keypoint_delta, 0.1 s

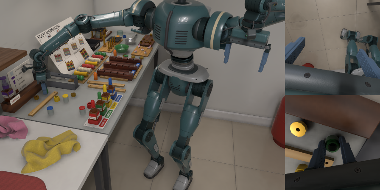R -536 735 1202, -1 100 0, -28 0 96, 29. L 357 380 811, 0 100 0, -82 0 57, 110. Base. Camera 753, 0 53 85, 100 -1 0

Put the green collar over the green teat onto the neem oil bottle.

R500479500500500505500500495 L500500500 B500500500
